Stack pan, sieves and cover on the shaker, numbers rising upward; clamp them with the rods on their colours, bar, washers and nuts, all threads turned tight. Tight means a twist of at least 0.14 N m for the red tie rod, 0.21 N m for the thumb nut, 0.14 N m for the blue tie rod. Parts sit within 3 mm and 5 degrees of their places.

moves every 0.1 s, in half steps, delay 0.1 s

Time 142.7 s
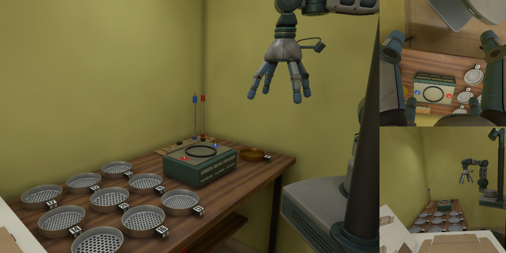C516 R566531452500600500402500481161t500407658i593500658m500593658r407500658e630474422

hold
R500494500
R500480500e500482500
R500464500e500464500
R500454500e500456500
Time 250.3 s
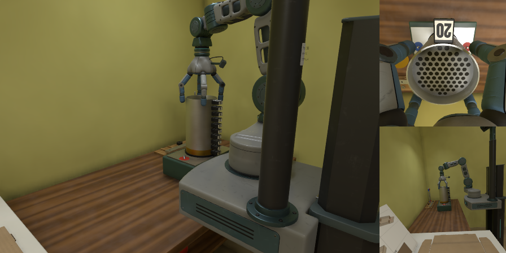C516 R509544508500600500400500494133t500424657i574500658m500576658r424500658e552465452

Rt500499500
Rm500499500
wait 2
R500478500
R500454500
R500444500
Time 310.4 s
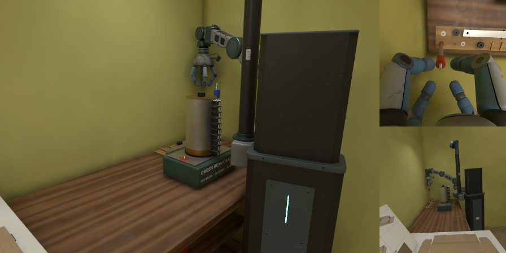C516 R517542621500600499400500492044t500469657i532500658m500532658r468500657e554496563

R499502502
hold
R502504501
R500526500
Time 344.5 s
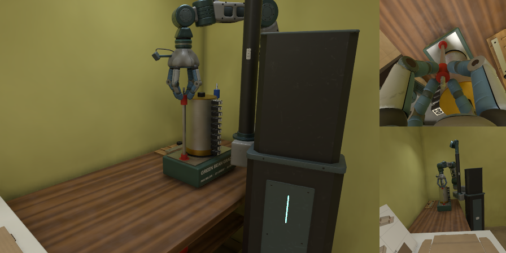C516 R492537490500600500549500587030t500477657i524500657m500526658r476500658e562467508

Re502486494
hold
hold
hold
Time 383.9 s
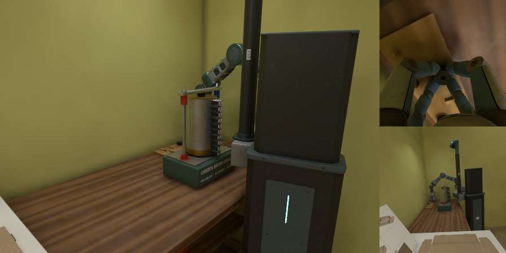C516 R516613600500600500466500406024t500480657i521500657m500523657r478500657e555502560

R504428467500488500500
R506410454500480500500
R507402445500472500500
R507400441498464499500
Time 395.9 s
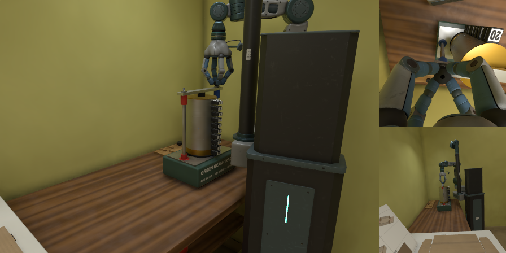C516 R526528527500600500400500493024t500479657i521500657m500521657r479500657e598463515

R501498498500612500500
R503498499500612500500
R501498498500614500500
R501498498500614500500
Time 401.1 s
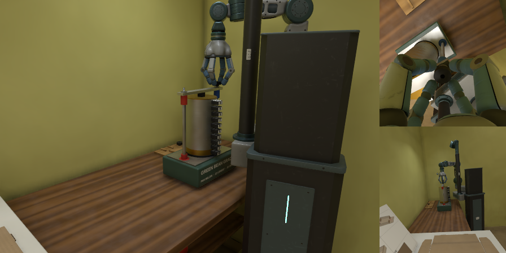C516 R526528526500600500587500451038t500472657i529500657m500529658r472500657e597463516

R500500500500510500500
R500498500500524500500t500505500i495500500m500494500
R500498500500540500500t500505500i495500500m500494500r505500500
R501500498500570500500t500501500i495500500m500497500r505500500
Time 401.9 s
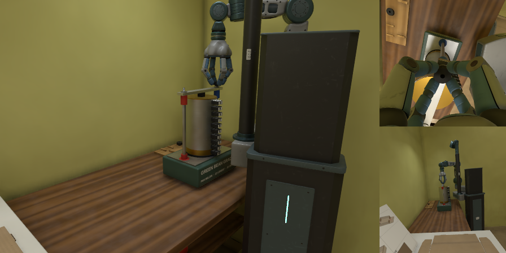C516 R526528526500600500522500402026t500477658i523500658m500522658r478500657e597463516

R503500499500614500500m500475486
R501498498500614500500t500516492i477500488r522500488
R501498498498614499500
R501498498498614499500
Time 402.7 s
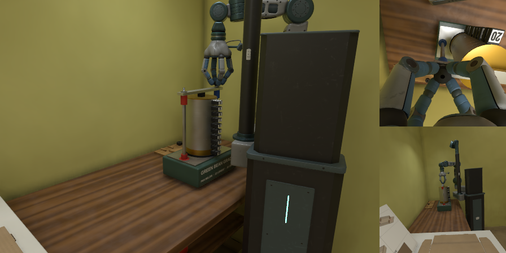C516 R526529527500600500400500491024t500478657i522500657m500521658r479500657e598463515

R501498498498614499500
R501498498500614500500
R501498498500614500500
R501498498500614500500
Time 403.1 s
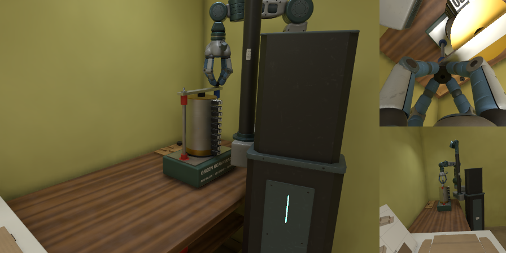C516 R526529527500600500427500569024t500478657i522500657m500521658r479500657e597463515

R501498498500612500500
R501498498500612500500
R501498498500614500500e501498506
R501498498500614500500
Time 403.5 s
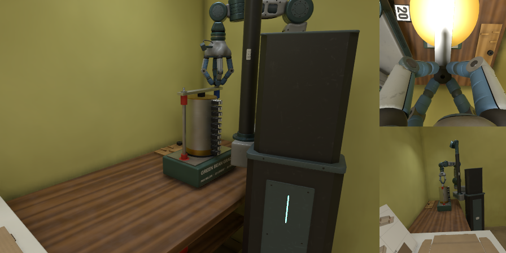C516 R526529527500600500503500600024t500478657i522500657m500521658r479500657e597463515

R501498498499614502500
R499500497499614502500
R501498498500614500500
R501498498500614500500
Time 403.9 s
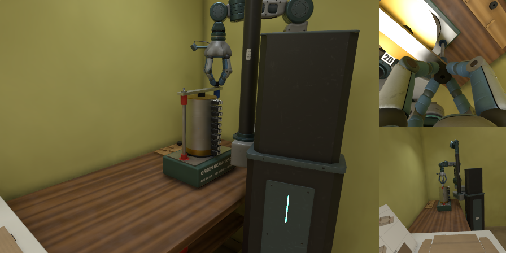C516 R526529527500600500577500563024t500478657i522500657m500521658r479500657e597463515

R501498498500606500500
R501498498500566500500
R500498500500524500500
hold
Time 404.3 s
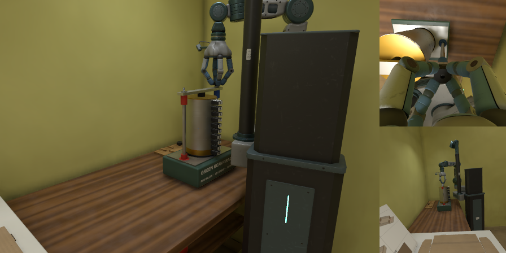C516 R526529527500600500600500508024t500478657i522500657m500521658r479500657e597463515

hold
hold
R501498498
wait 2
R500496500500496500500t500508497i488500495m500487494r512500495
R500496500500486500500t500501500i499500500m500501500r499500500
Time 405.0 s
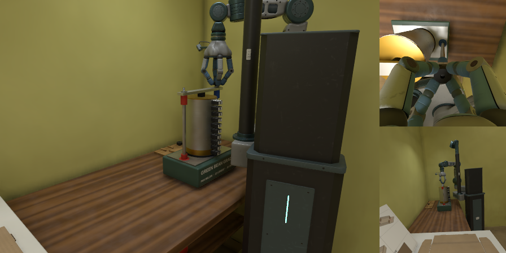C516 R526529527500600500600500507024t500478657i522500657m500521658r479500657e597463515

R500498500500460500500t500498500i502500500m500502500r498500500
R501498498500432500500t500496500i504500500m500504500r496500500
R501498498500410500500t500495499i505500499m500506499r495500499
R500500500500396500500t500495500i505500500r496500500
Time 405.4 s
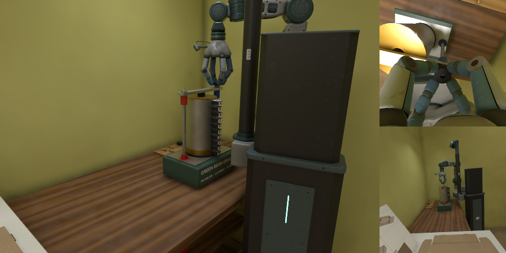C516 R526528527500600500594500535030t500476658i525500658m500524658r476500657e597463515

R500500500500390500500t500498500i503500500
R500500500500390500500i501500500m500501500
R500500500500390500500
R500500500500390500500r499500500
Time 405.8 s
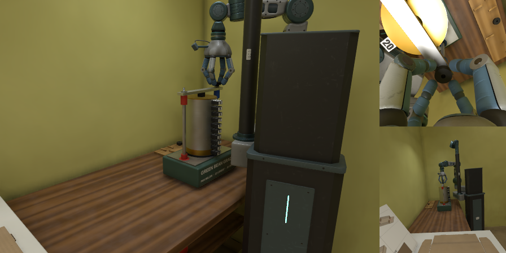C516 R526528526500600500540500592038t500472657i529500658m500529657r473500657e597463515

R500500500500390500500
R500500500500390500500
R500500500500390500500
R500500500500390500500
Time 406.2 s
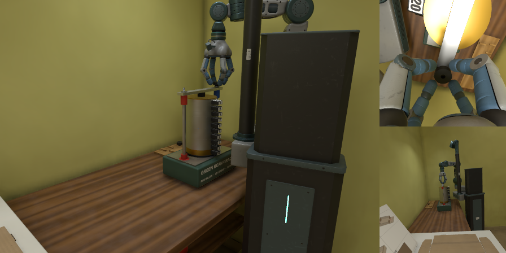C516 R526528527500600500460500592038t500472657i529500657m500529657r472500657e597463515

R500500500500390500500
R500500500500390500500
R500500500501388498500
R501500498501388498500
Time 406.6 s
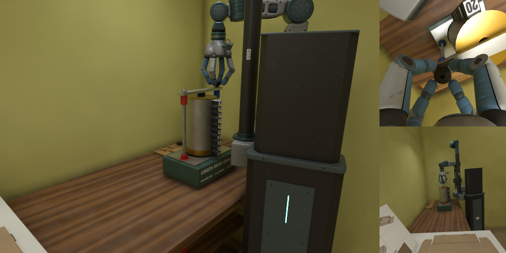C516 R526528527500600500406500533038t500472657i529500657m500529657r472500657e598463516

R501500498500390500500
R500500500500390500500
R500498500500390500500
R500500500500390500500
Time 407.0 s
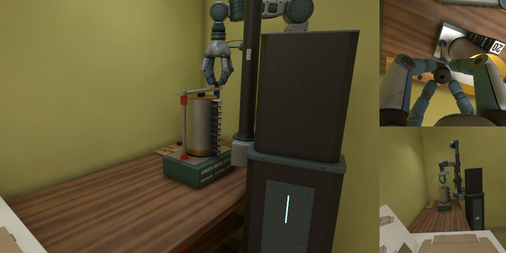C516 R526528526500600500412500452038t500472657i529500657m500529657r472500657e597463516

R502500501500390500500
R500500500500390500500
R500500500500390500500
R500500500502390501500
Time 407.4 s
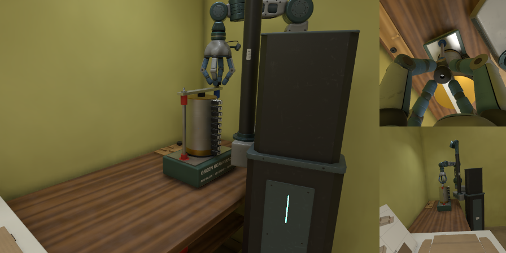C516 R526528527500600500475500403038t500472657i529500657m500529657r472500657e597463516

R500498500502390501500
R501498498500390500500
R500500500500390500500
R500500500500396500500
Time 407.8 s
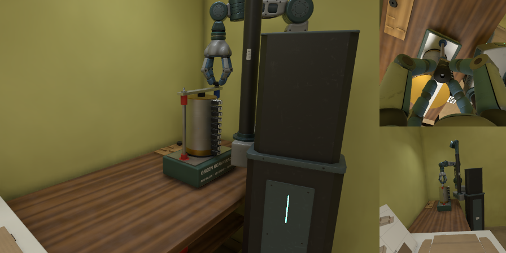C516 R526528526500600500554500416038t500472657i529500657m500529657r472500657e597463516

R501500498500434500500
hold
hold
hold
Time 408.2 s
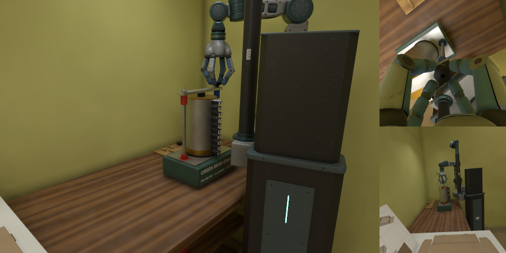C516 R526528526500600500588500452038t500472657i529500657m500529657r472500657e597463516

hold
hold
R500502500
hold
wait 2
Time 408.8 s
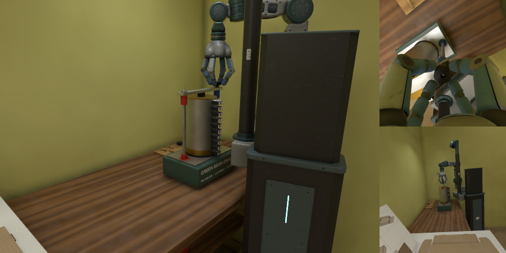C516 R526529526500600500588500452038t500472657i529500657m500529657r472500657e597463516

R500500500500504500500t500505500i495500500m500495500r504500500
R500500500500510500500
R500500500500522500500t500505500i495500500m500495500
R500498500500538500500t500505500i495500500m500495500r504500500
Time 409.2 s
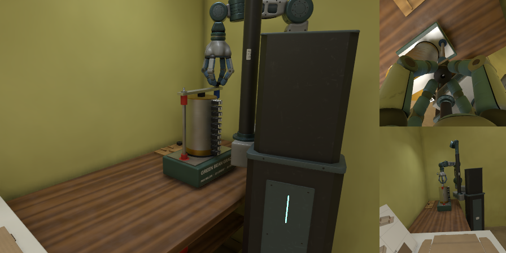C516 R526529526500600500585500447030t500476657i525500657m500525657r475500657e597463516

R502498501500570500500t500499500i499500500m500495500r504500500
R502500501500598500500t500499500m500500499
R501500498500610500500t500504498i495500498m500495498r503500499
R500500500500614500500t500512496i486500494m500487494r512500495
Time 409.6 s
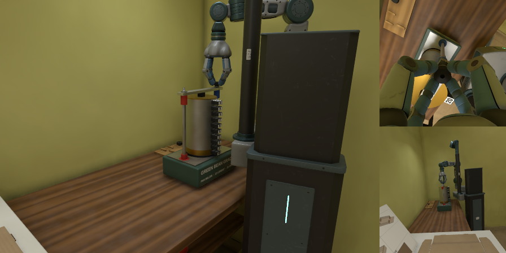C516 R526528527500600500542500409029t500475658i524500658m500523658r477500658e597463516

R500500500500614500500t500517492i477500488m500478489r520500489
R500500500500614500500t500518491i475500487m500476487r523500487
R500500500500614500500
R501500498500614500500
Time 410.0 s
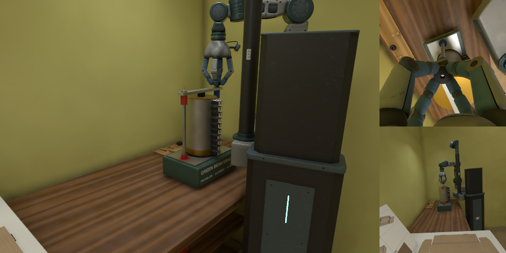C516 R526529527500600500460500408024t500478657i522500657m500521657r478500657e598463516

R501498498500612500500t500516492
R500498500498612499500
R500500500498614499500
R501500498500614500500
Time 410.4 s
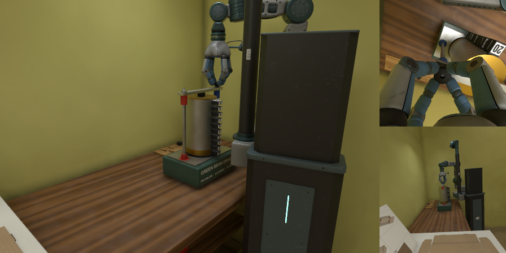C516 R526529527500600500405500469024t500478657i522500657m500521657r478500657e597463515

R501498498500614500500
R501498498500614500500
R501500498500614500500
R501498498500614500500
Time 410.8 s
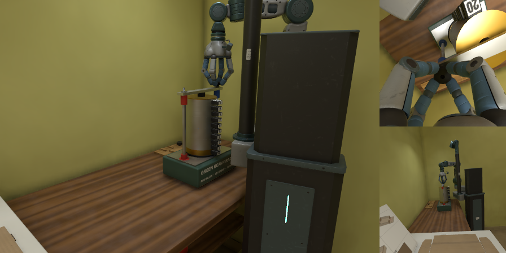C516 R526529527500600500414500551024t500478657i522500657m500521657r478500657e597463515

R501498498500612500500
R501500498500612500500
R501498498500614500500
R501498498500614500500e501500506
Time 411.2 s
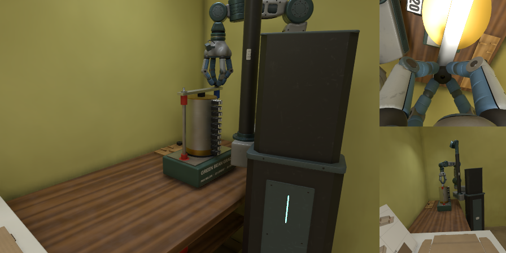C516 R526529527500600500481500598024t500478657i522500657m500521657r478500657e597463515

R501500498500614500500
R503498499499614502500
R501498498500614500500
R501498498500612500500
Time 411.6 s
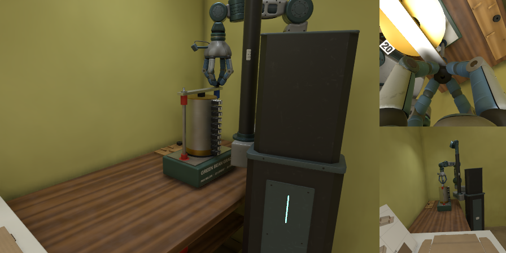C516 R526529527500600500562500579024t500478657i522500657m500521657r478500657e597463515

R501498498500612500500
R501498498500606500500
R501498498500568500500
hold
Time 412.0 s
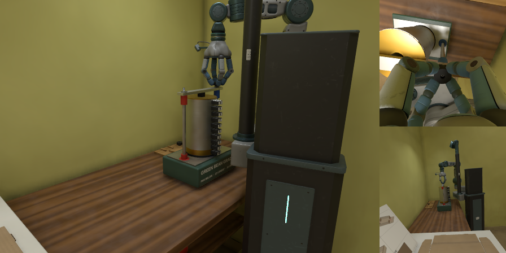C516 R526529527500600500599500513024t500478657i522500657m500521657r478500657e597463515

hold
R500498500500500500500
Rt500512494i482499491m500482491r517499491
R500498500500494500500t500504498i494500497m500494497r506500497
R500498500500486500500t500499500i501500500m500501500r499500500
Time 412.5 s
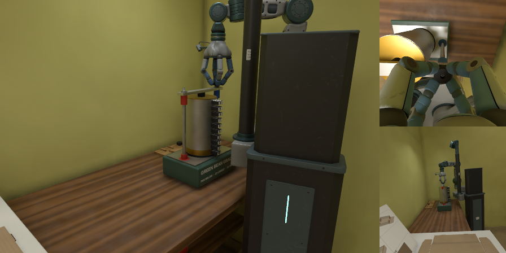C516 R526529527500600500600500508025t500478657i522500657m500521657r478500657e597463515

R500498500500460500500t500497500i503500500m500503500r497500500
R500500500500432500500t500496500i504500500m500505500r496500500
R501500498500410500500
R501500498499396502500t500497500i503500500
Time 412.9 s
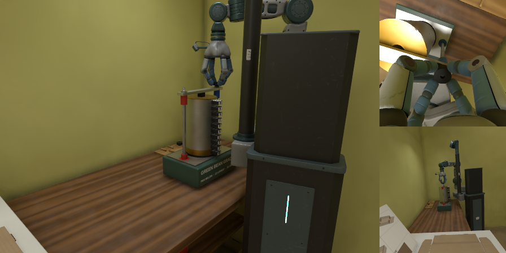C516 R526529527500600500590500544033t500474657i525500657m500525657r475500657e597463515

R500500500500388500500i502500500m500502500r498500500
R502500501500388500500
R500500500500388500500i501500500
R500500500500388500500
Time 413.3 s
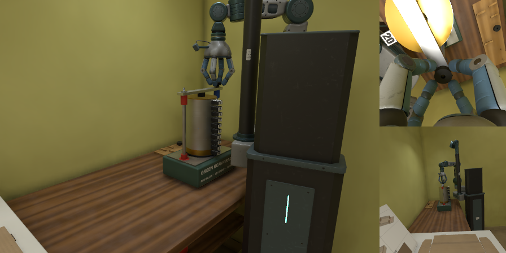C516 R526529527500600500529500596037t500472657i528500657m500528657r472500657e597463515

R500500500500390500500
R500500500500390500500
R500500500500388500500
R500500500500388500500r499500501
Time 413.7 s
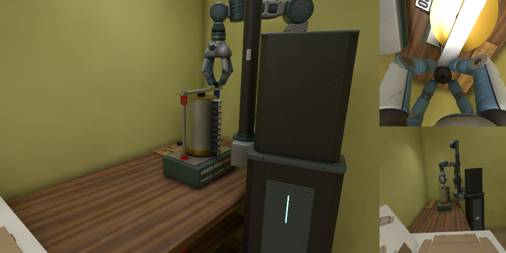C516 R526529527500600500449500586037t500472657i528500658m500528657r472500657e597463515

R500500500500388500500
R500500500500388500500
R500500500500388500500
R500500500500390500500
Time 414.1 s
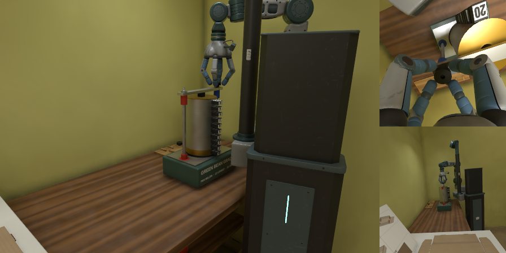C516 R526529527500600500402500519037t500472657i528500658m500528657r471500658e597463516

R500500500500390500500
R500498500500388500500
R500498500502388501500
R501500498502388501500
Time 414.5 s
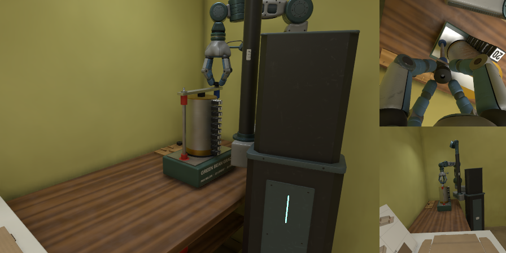C516 R526529527500600499420500440037t500472657i528500658m500528657r471500658e597463516

R501500498501388498500
R500500500501388498500
R500500500500388500500
R500500500499390502500
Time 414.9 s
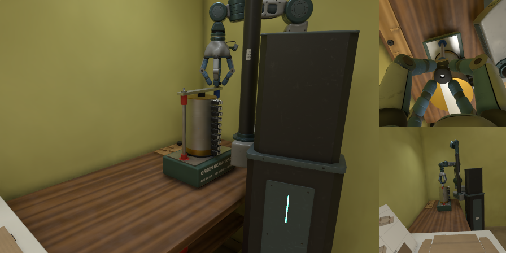C516 R526529527501600500491500400037t500472657i528500658m500528657r471500658e597463516

R500500500500390500500
R500500500502388501500
R501500498500388500500
R503498499500396500500
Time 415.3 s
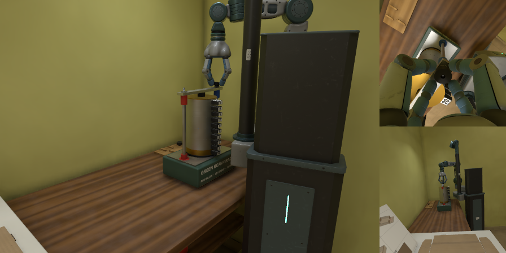C516 R526529527500600500567500426038t500472657i528500658m500528657r471500658e597463516

R500500500500436500500
R500500500500476500500
hold
hold
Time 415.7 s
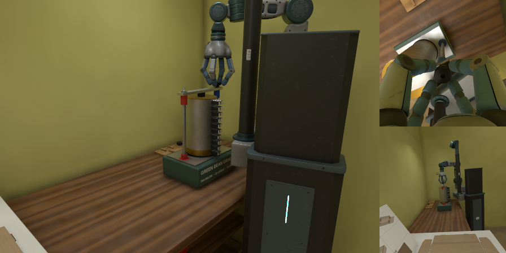C516 R526529526500600500591500458038t500472657i528500658m500528657r471500658e597463516

R500500500500506500500t500504500i495500500m500495500r506500500
R500500500500512500500
R500500500500524500500t500504500i495500500r506500500
R500500500500538500500t500505500i495500500m500495500r506500499
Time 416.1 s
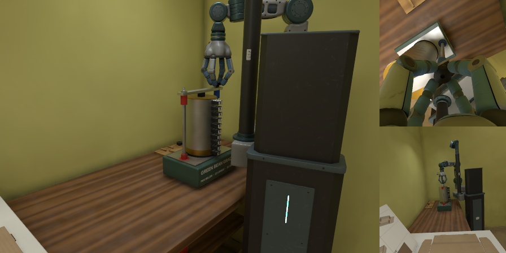C516 R526529527500600500588500452030t500475657i524500658m500524657r476500658e597463516

R500500500500570500500i495500500m500495500r506500500
R500500500500598500500t500501500i498500499m500499500r502500499
R500500500500610500500t500506497i489500495m500491495r511500495
R500502500500614500500t500512494i481500490m500482490r520500489
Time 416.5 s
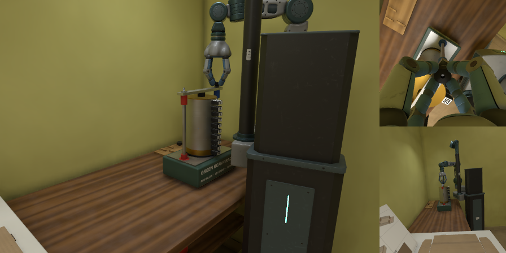C516 R526529527500600500548500412027t500477658i523500658m500523658r477500659e597463516

R500500500500614500500t500516491i475500486m500476486r526500485
R500498500500614500500t500515492m500477487r525500486
R500498500500614500500t500514493m500478488
R501498498500614500500r524500487
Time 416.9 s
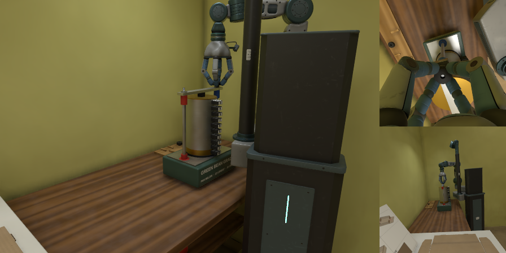C516 R526529527500600500466500406024t500479657i522500657m500521657r479500657e597463516

R501498498500614500500
R500498500500614500500
R500498500500614500500
R501498498500614500500
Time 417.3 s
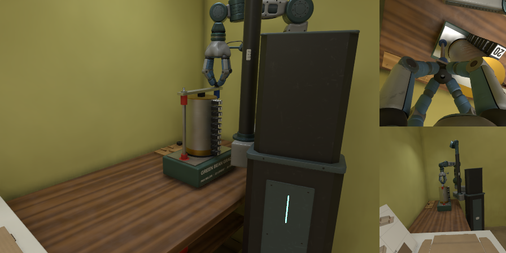C516 R526529527500600500407500464024t500478657i522500657m500521657r479500657e597463515

R501498498500614500500
R500498500498614499500
R500498500498614499500
R501498498500614500500
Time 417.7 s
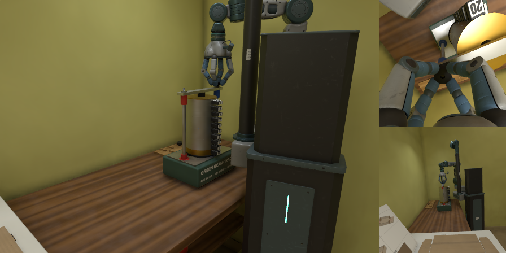C516 R526529527500600500411500547024t500478657i522500657m500521657r479500657e597463515

R501498498500614500500
R500498500500614500500
R500498500500614500500
R501498498500614500500e504498505
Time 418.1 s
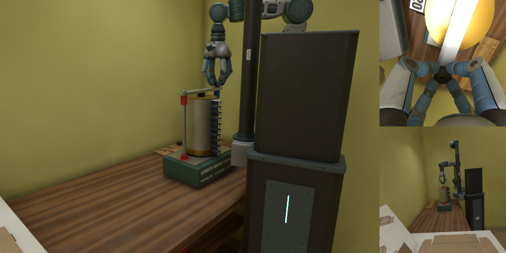C516 R526529527500600500477500597024t500478657i522500657m500521657r479500657e597463515

R501498498500614500500
R501498498502614501500
R500498500500614500500
R500498500499614502500
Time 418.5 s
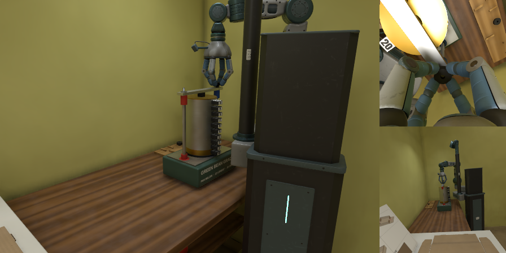C516 R526529527501600500557499582024t500479657i522500657m500521657r479500657e597463515

R500498500500616500500
R500498500500608500500
R500498500500570500500
hold
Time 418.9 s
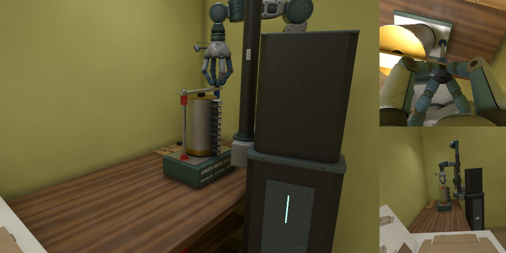C516 R526529527500600500598500519024t500478657i522500657m500522657r479500657e597463515

R500498500500508500500
hold
hold
hold
hold
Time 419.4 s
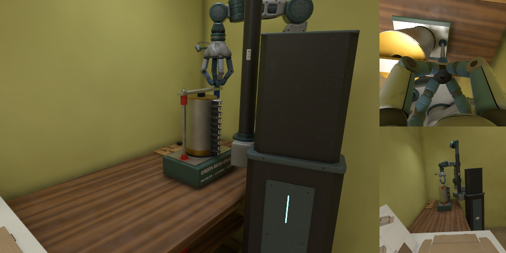C516 R526529527500600500599500515024t500478657i522500657m500521657r479500657e597463515

hold
R500496500
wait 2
Rt500507497i488500494m500488495r513500494
Rt500499500i501500500m500501500r499500500
Rt500498500i502500500m500502500r498500500
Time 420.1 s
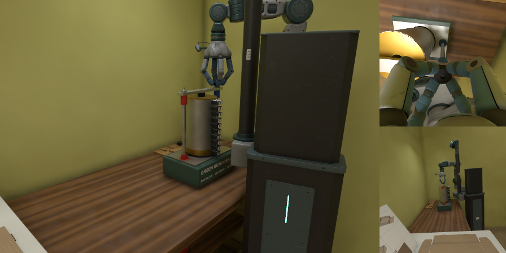C516 R526529527500600500599500515025t500478657i522500657m500522657r478500658e597463515

Rt500496500i504500500m500504500r496500500
Rt500493500i507500500m500506500r492500500
Rt500493500m500506500r493500499
Rt500496500
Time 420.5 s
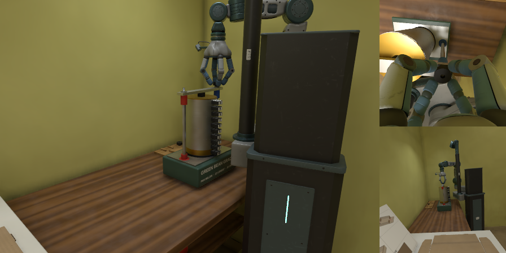C516 R526529527500600500599500513037t500472657i528500658m500527657r472500658e597463515

Rr499500500
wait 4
R500502500
hold
hold
